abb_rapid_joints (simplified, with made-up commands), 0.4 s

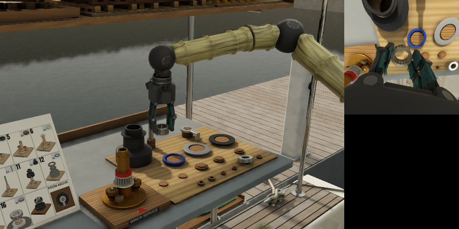R joints 122 27 64 87 -61 -82 -84, 808 -76 177, 0 0 -100, -70 -71 0, 48. Torso joints 550. Camera 210 1055 684, 42 -84 -34, -89 -45 1
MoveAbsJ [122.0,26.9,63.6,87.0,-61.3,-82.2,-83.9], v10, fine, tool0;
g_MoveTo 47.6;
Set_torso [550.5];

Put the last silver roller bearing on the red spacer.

MoveAbsJ [123.1,18.8,68.7,84.2,-58.4,-84.8,-87.7], v400, fine, tool0;
g_MoveTo 42.8;
